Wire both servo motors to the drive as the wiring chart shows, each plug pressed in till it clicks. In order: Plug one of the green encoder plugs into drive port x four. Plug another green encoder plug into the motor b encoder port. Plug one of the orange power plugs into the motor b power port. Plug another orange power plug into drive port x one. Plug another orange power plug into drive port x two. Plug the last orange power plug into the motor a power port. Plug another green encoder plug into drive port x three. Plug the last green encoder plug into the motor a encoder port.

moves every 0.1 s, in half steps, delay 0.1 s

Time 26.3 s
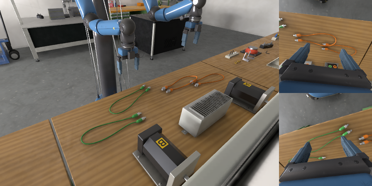C535 R487597442500600500586500552094e430544497 L581573489500600500586500552094e529538544

hold
B501500500
B503500501
R500500500 L500500500 B507499501
B510499501
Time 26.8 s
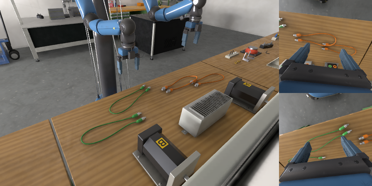C535 R487597441500600500585500552094e430544497 L582572489500600500586500552094e529538544

B513499502
B516499503
B519498503
B522498503
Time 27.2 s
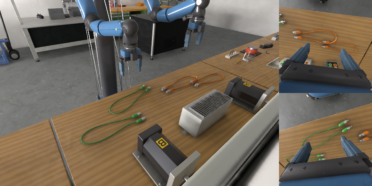C535 R491597436500600500585500552094e433544492 L585573484500600500585500552094e532538539

B524498504
B526498505
B528498505
B530498505
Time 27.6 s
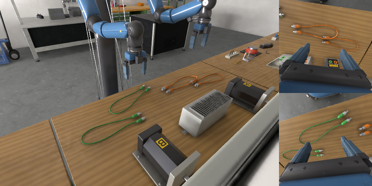C535 R498597427500600500584500554094e439544483 L591573476500600500584500553094e537538531

B532498505
B533498505
B534497505
B534497505
